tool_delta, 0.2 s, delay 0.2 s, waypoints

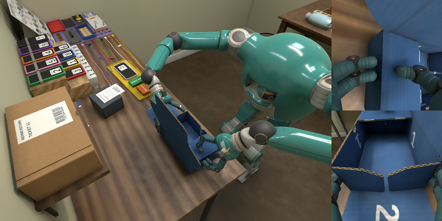R 23 697 552, 47 45 -76, -85 0 -53, 126, tips 0 -77 143, 12 74 146, -12 74 145. L 119 669 368, -66 75 9, -44 -48 76, 26, tips 0 22 128, 12 -21 130, -12 -22 130. Base. Camera 739, -1 75 66, 100 2 0

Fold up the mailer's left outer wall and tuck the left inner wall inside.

R497500503499500500493t500523506i500479506m500486504 L498487526530509519501t500502503i500501500m500501500 B500501500
